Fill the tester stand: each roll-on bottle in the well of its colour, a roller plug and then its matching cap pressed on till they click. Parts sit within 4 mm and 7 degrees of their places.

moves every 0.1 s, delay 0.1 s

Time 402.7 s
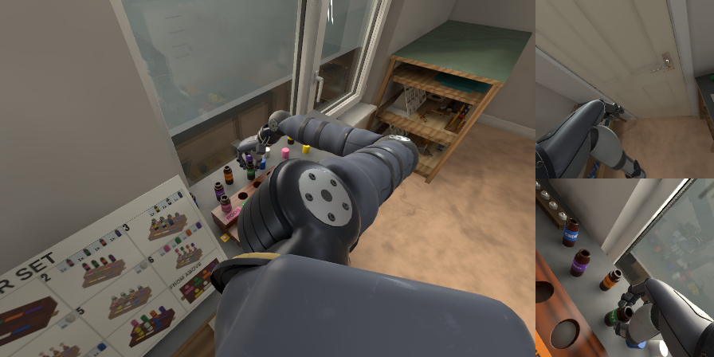C546 R484642403500600500408500539023t515527624i524564625m507566625r490541563l479539557e564579342 L387537175500600500598500478096t515512623i521394624m504394625r487393622l472396602e433542113 E423546

Rt501513497i499494499r500500497l501501498
Rl501501498
Rm500492497r500500497l500500498
Rt501514496i499493498l500500498
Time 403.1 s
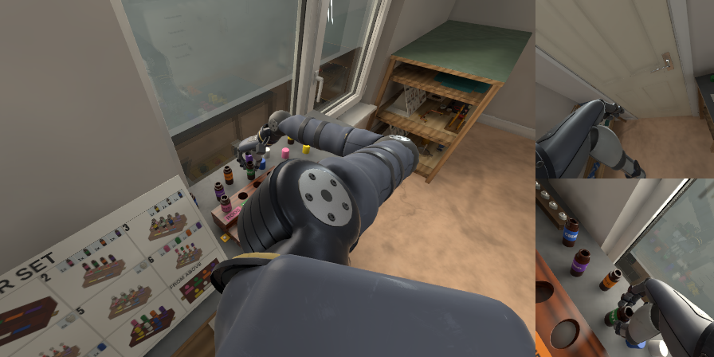C546 R484641403500600500408500539023t515527624i524564625m506565625r490541559l479540554e564579342 L387537175500600500598500478096t515512623i521394624m504394625r487393622l472396602e433542113 E423546

Rr500501497l500500498
R500498500t500515496l500501498
R500488499500499500500l500501498
R500475497500496500500r499501499
R499464488500490500500
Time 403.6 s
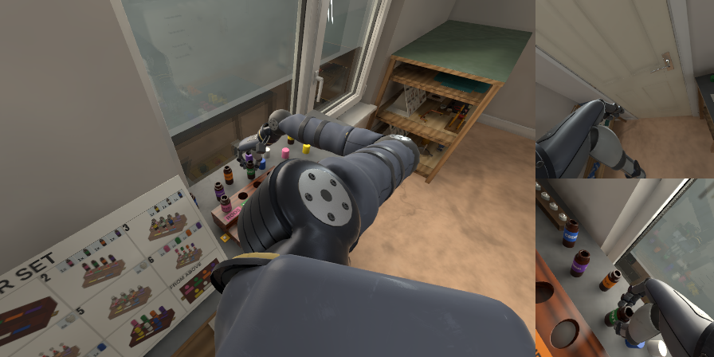C546 R484638402500600500408500538023t515527624i524564625m506565625r491542557l479541552e565577342 L387537175500600500598500478096t515512623i521394624m504394625r487393622l472396602e433542113 E423546

R497458477500485500500t501517496i499493498m500491497r499501499l500501499e507493495
R496464464500482500500t502519494i499492497m500490496r500501499e509497491
R495474454499481500500e510499489
R495487450499481500500
